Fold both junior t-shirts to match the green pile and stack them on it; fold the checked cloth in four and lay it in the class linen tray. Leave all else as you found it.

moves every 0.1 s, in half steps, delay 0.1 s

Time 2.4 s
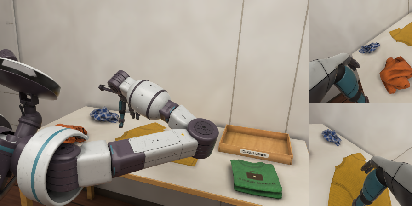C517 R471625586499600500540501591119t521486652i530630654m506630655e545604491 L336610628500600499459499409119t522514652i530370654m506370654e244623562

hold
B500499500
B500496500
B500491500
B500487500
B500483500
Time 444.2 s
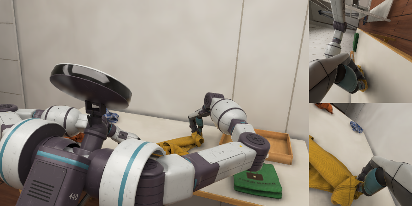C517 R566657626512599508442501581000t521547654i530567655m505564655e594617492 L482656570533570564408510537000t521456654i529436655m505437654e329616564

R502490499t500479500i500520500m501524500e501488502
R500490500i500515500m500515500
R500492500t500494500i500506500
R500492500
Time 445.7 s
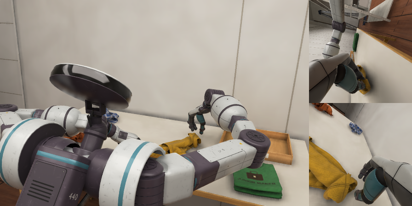C517 R566652626512599508442501581040t521528653i530589655m506589655e594614493 L482656570533570564408510537000t521456654i529436655m505437654e329616564

R506456498498500505500
R507450495496500506500
R504462490496500506500
R502472478496500506500e509482490
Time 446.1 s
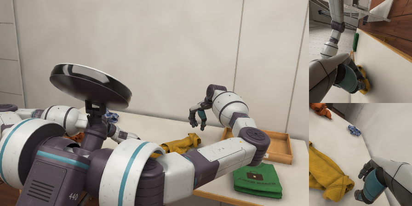C517 R567645625509599506442500581040t521528653i530589655m506589655e594611493 L482656570533570564408510537000t521456654i529436655m505437654e329616564

R500482463494500507500
R496484448496500506500
R488488434496500506500
R482492419496500506500
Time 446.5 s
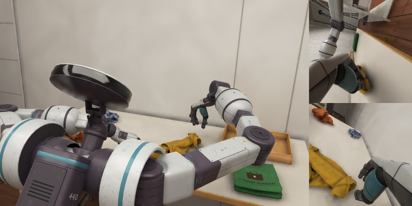C517 R567640618505600503442500581040t521528653i530589655m506589655e597610488 L482656570533570564408510537000t521456654i529436655m505437654e329616564

R479494409496500506500e538502429
R480496413496500506500e533498433
R484498427e525500445
R490502459
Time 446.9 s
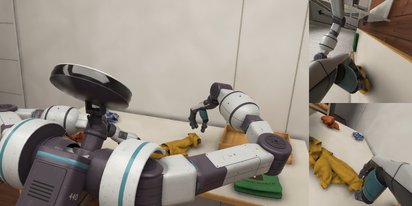C517 R563638599501600501442500581040t521528653i530589655m506589655e605610473 L482656570533570564408510537000t521456654i529436655m505437654e329616564

hold
R498502501
hold
R500500500498500501500
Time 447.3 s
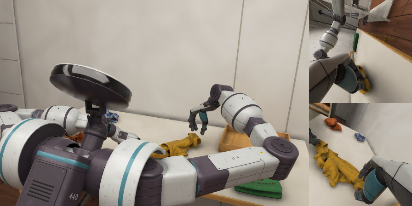C517 R561639594500600501442500581040t521528653i530589655m506589655e607611469 L482656570533570564408510537000t521456654i529436655m505437654e329616564

hold
R494500496501498502500i500499500m500499500
R485500489501496502500t500505499i500497499m500498499
R473502481503494501500t500501500i500499500m500498500
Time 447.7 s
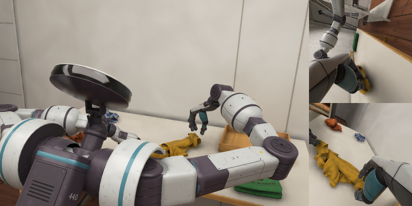C517 R561639594499600500441500581040t521528653i530589655m506588655e607611469 L482656570533570564408510537000t521456654i529436655m505437654e329616564

R462504474505492502500t500502500i500498500m500499500
R454506471504490505500t501507499i500495499m500497499
R453510469505490507500t500499501i500499500m500499500
R456514472505492507500t500501500i500499500m500499500e508508477
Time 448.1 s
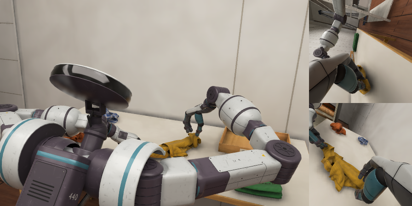C517 R553639589498600503437496577034t522531653i530585654m506586654e608613466 L482656570533570564408510537000t521456654i529436655m505437654e329616564

R459514473504492505500t499496501i500502501m500501501
R460514475504492505500
R461518479504494505500
R465522482504496505500
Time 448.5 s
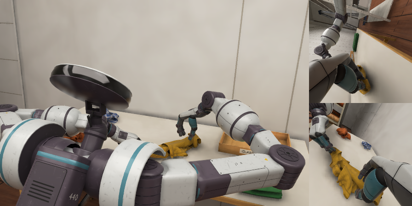C517 R543642583494600506432491573035t521530653i530586655m506586655e610615461 L482656570533570564408510537000t521456654i529436655m505437654e329616564

R468522485504498505500
R469524487504498505500
R470532489504498505500
R473538492504500505500
